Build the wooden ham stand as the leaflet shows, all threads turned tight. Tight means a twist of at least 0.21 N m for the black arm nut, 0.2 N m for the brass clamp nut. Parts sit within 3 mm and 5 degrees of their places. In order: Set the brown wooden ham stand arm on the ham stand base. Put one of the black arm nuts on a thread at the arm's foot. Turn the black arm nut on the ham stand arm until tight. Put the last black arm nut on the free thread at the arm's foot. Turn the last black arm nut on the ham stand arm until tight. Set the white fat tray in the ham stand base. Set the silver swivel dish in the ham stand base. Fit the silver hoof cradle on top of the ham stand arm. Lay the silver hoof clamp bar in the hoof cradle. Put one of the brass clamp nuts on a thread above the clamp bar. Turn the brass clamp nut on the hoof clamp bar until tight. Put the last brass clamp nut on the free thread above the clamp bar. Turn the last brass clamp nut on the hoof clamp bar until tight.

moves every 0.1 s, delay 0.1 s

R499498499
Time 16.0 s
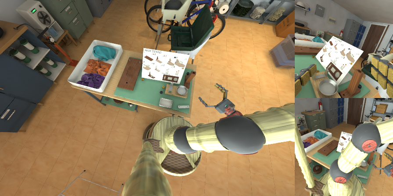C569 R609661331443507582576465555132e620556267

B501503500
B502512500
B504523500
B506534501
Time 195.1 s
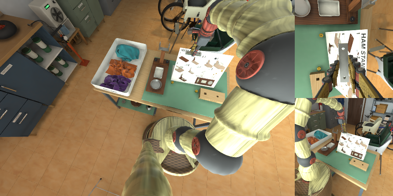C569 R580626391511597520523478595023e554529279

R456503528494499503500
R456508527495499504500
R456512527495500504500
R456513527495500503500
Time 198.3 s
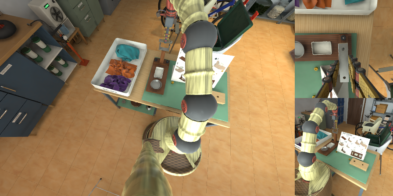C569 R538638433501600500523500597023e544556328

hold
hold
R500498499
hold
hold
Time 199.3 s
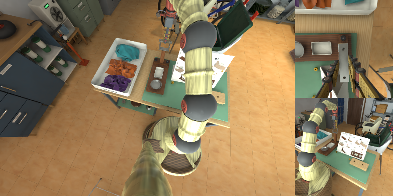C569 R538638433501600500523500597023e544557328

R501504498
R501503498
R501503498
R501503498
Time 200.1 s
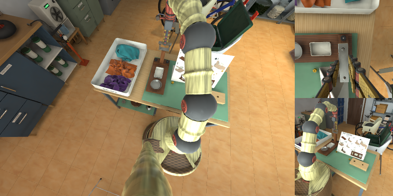C569 R538643433501600500523500597023e544558329

R501503498
R501505498
R501506498
R501499499500500500500
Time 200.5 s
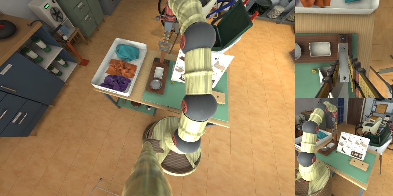C569 R538644433501600500523500597023e544558329

hold
hold
hold
hold
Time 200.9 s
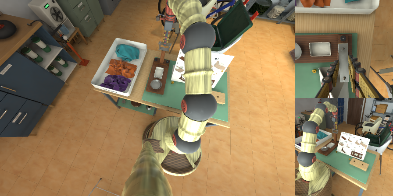C569 R538644433500600500523500597023e544558329

hold
R501499498499500499515
hold
hold
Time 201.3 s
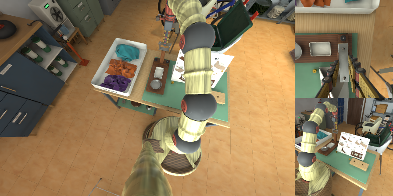C569 R538644433501600499523501597023e544558329

hold
hold
hold
hold
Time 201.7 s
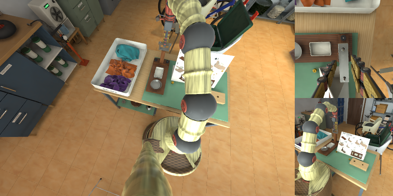C569 R538644433501600499523501597038e544558329

hold
R501482498
R502467497502500500500
R508465490509500499500
R515475481516500497500
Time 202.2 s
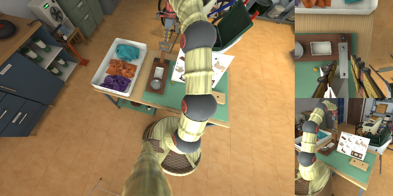C569 R538637433501600500523499597038e544556327

R521487469517499496500
R525502459513498497500
R527515455508497498500
R528518456505497498500
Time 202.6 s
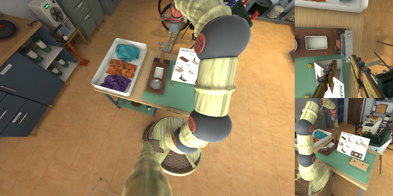C569 R546633421506597523521477595038e547539304

R527519456504497498500
R527519455503497498500
R529520456502497499500
R531523460500497499500
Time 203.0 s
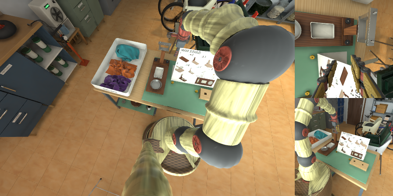C569 R557642402507595530515469594038e550533285

R534529468495497500500
R537533477491497501500
R538535479490498501500
R538534476491499501500
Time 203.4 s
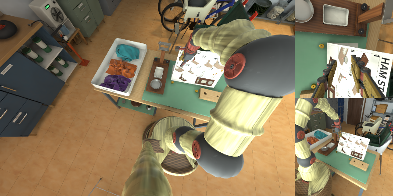C569 R571654389505597525511474596038e554534283

R537531471493500501500
R536530469494500501504
R535530469495500500500
R535531470495500500500
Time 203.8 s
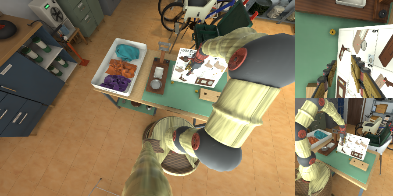C569 R587669377502599514510485598038e560537287

R535531470495500500500
R535531470495500500500
R535531469495500500500
R535530469495500500500
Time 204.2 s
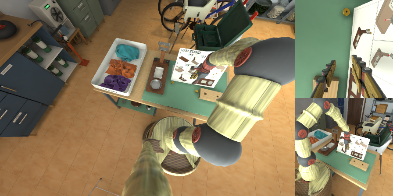C569 R602683364501600507510493599042e569542290

R530526474496500500500
R523521479497500499500
R514512487498500499500
hold
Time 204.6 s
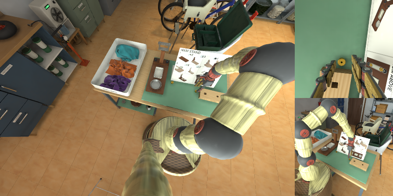C569 R615696352499600501510499600042e577548294

hold
hold
hold
hold
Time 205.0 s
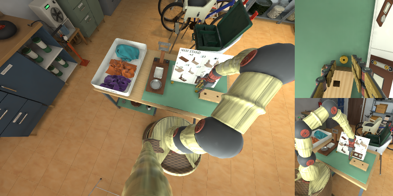C569 R616697351500600500510500600042e579548294

R498498500
hold
R499498499
hold
hold
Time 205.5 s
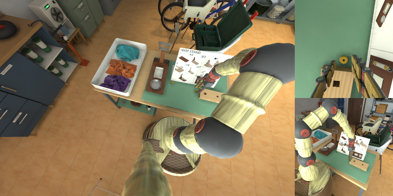C569 R616697352500600500510500600042e578548294

R499511499500500500493
R500522499
R500522499
R500514500
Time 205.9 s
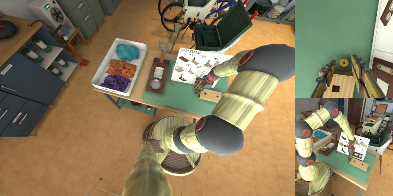C569 R616703352500600500510500600042e580551297

R499506498
hold
R499498499
R499498500500500500465
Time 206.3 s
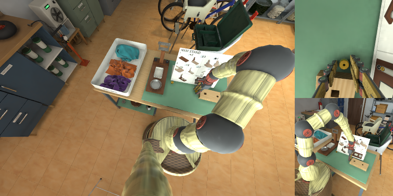C569 R616706351500600500510500600035e581553298

hold
hold
hold
hold
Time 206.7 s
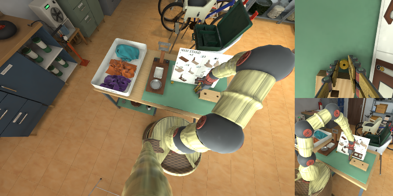C569 R616706352500600500510500600024e581553299

hold
hold
hold
R498486499
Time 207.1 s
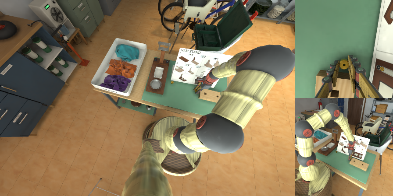C569 R616706352500600500510500600023e581553299

R496473501500497499500
R489470506502488498500
R479476511503479497500
R473479516504473496500
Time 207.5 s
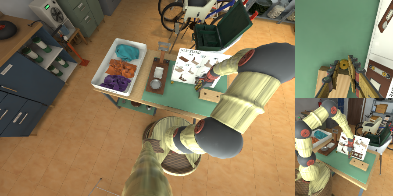C569 R613697353502600502497498600023e577548295

R472479519505470496500
R471480518505469496500
R471479518505469496500
R469479518505469496500
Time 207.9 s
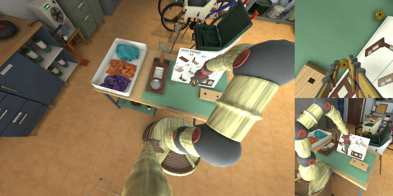C569 R601689362506599510454494588023e568543290

R469477520505470496500
R467476521505470495500
R465475523505470495500
R464474524505470494500
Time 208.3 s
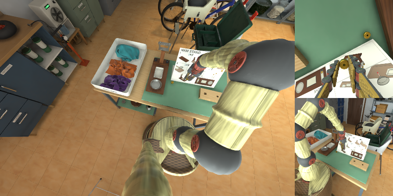C569 R587679371507598520419494558023e561539286

R463473526505471493500
R463471528504472493500
R463471528503473493500
R464472529502472493500
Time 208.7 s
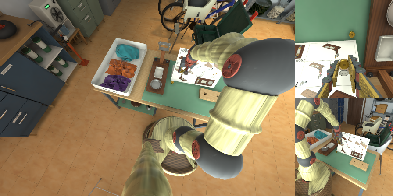C569 R571667383507595529402502518023e554536282

R466472530501471492500
R468472532499471493500
R469473532498470493500
R471474532497470493500
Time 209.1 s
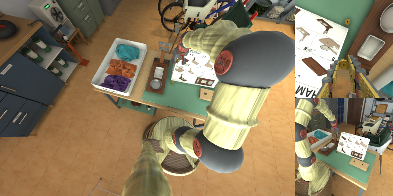C569 R556656397505595531404513474023e550535286

R472474532497470492500
R472475532496469492500
R473475532496469492500
R473475533495470493500
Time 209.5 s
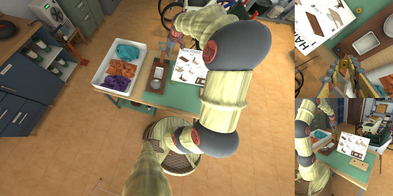C569 R544646411504597526429521433023e547537295

R472476532493471494500
R472480531490473496500
R473484528488477497500
R480492520487485500500
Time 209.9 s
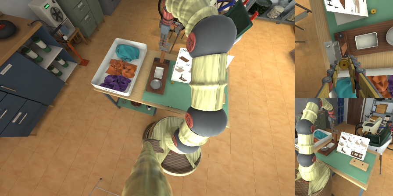C569 R531637426503599514464514408023e542543311

R487498510488493502500
R495500502493498502500
hold
hold
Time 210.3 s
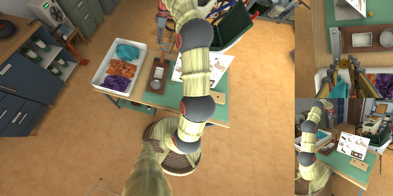C569 R526636429501600499474500403023e539554325

hold
hold
hold
R502500500
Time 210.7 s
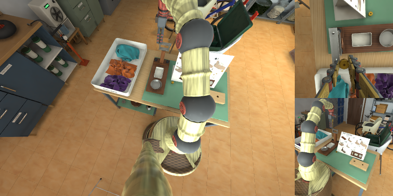C569 R526636430501600500474500403023e539554326

R503499499500500500500
hold
hold
hold
R501499500
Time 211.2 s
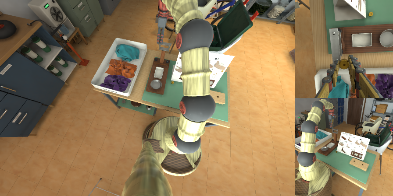C569 R527636430501600500474500404023e539554326

R503499506
R505500512
R505502512
R504503508
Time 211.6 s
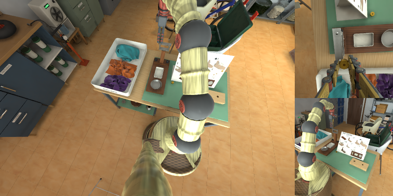C569 R527637433501600499474500404023e539557329

R503500503
hold
hold
hold
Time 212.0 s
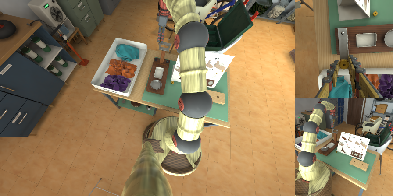C569 R528638435501600499474500403023e540559331

hold
hold
R501497498
R501496497
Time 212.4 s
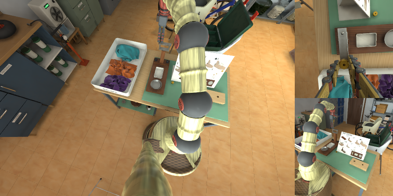C569 R528638436501600499474500404023e540559331

hold
hold
hold
hold
R501500498
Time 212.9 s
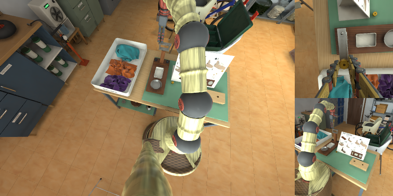C569 R528638435501600500474500404023e540559331

R501502498
R501503498
R501503499
R501503499
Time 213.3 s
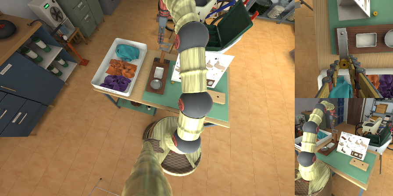C569 R528639435501600500474500404023e540559331

R501503498
R501503498
R501505498
R501507498
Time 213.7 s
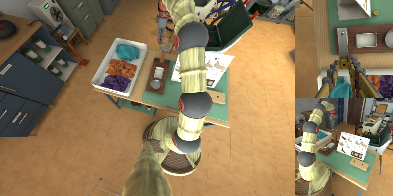C569 R528640436501600500474500404023e540559331

R501508498
R502498498
R502498498
hold
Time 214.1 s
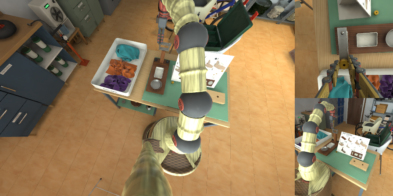C569 R528640436501600500474500403023e540559332

hold
hold
hold
R502499498500515500507
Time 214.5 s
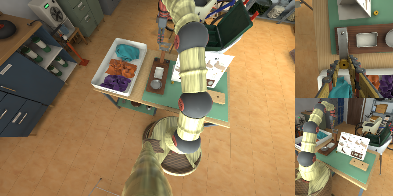C569 R528640436501600500474500403023e540559331

R502499498500532500500
R502499498500545500500
R501499498500554500500
R501499498500558500500
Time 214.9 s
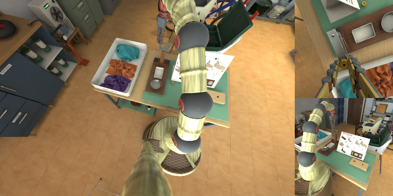C569 R528640436501600500437500422023e540559331

R501499498500558500500
R501499498500558500500
R501499499500559500500
R501499499500559501500
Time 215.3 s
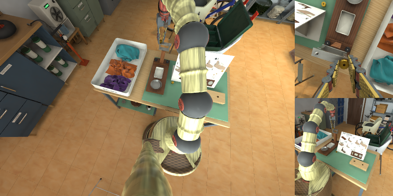C569 R528640435501600500400501499024e540559331

R501499498500559501500
R501499498500558500500
R501499498500558500500
R501499498500559500500
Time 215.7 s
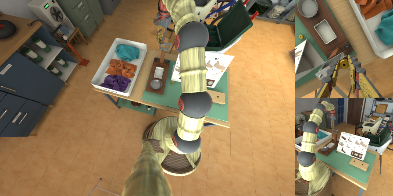C569 R528640435501600499435501576024e540559331

R502499498500559500500
R502499498500559500500
R502499498500559500500
R501499498500558499500
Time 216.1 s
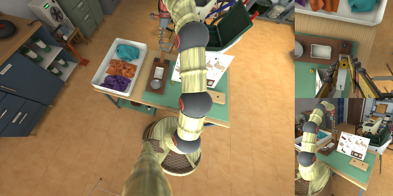C569 R528640435500600499518501598024e540559331

R501499498500557499500
R501499498500549500500
R501499498500538500510
R501499498500522500509
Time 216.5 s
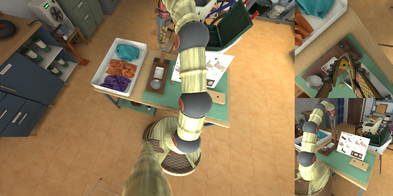C569 R528640435501600500585500553024e540559331

R501499498500505500500
R501499498500486500500
R501498499500470500500
R501498499500456500500
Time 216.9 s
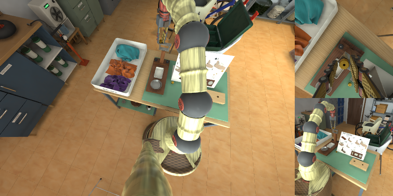C569 R528641435501600499590500544034e540559331

R501498499500447500500
R501497498500443501500
R501498498500442501500
R501498498500443500500
